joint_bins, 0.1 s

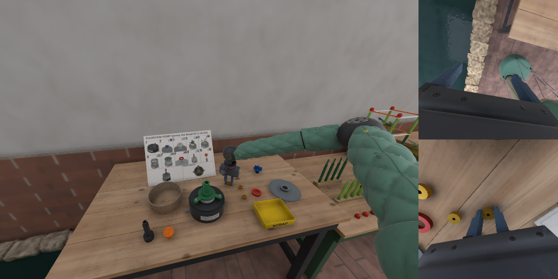R joints 99 45 -122 98 -88 64 -96, 791 -281 15, 0 0 -100, 55 84 0, 25. L joints 114 106 -88 134 103 -112 30, 387 578 342, 0 0 -100, 0 -100 0, 110. Torso joints 631. Base. Camera 149 -17 642, 88 -19 -44, -21 -98 0

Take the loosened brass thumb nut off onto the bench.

128 128 128 128 128 128 128 88 128 128 128 128 128 128 128 255 128 128 128 128
